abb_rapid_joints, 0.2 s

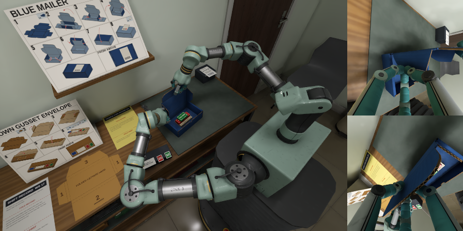R joints 114 9 -95 76 -98 87 36, 572 67 221, 24 30 -92, -96 -7 -27, 0, tips 0 -9 146, 4 5 145, -5 4 145. L joints 78 60 -64 112 -103 72 -24, 527 185 146, 37 -62 -69, 42 -55 72, 0, tips 0 5 147, 7 -5 147, -6 -5 147. Torso joints 287. Base. Camera 9 487 862, 52 -36 -77, -63 -77 -6
T_ROB_R: MoveAbsJ [114.0,9.5,-95.3,76.0,-98.2,86.5,35.6], vmax, fine, tool0;
T_ROB_R: g_MoveTo 0.0;
T_ROB_R: Set_thumb [0.0,-8.7,146.0];
T_ROB_R: Set_index [4.3,4.7,145.2];
T_ROB_R: Set_middle [-5.3,4.5,144.6];
T_ROB_L: MoveAbsJ [78.0,59.5,-63.8,112.3,-103.4,72.0,-23.9], vmax, fine, tool0;
T_ROB_L: g_MoveTo 0.0;
T_ROB_L: Set_thumb [0.0,5.1,146.8];
T_ROB_L: Set_index [6.8,-4.8,147.0];
T_ROB_L: Set_middle [-6.2,-5.1,146.9];
Set_torso [287.3];
Set_base [0.0,0.0,0.0];

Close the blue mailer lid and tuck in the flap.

T_ROB_R: MoveAbsJ [113.7,9.4,-95.5,76.2,-98.5,86.2,35.9], vmax, fine, tool0;
T_ROB_R: g_MoveTo 41.1;
T_ROB_R: Set_thumb [0.0,21.8,122.9];
T_ROB_R: Set_index [-27.7,-16.2,111.2];
T_ROB_R: Set_middle [27.6,-15.7,111.0];
T_ROB_L: MoveAbsJ [79.3,56.5,-65.6,120.3,-119.5,72.6,0.6], vmax, fine, tool0;
T_ROB_L: g_MoveTo 38.4;
T_ROB_L: Set_thumb [0.0,-24.9,122.8];
T_ROB_L: Set_index [-29.2,16.2,111.0];
T_ROB_L: Set_middle [28.8,15.9,110.9];
Set_base [-0.1,-0.1,0.0];
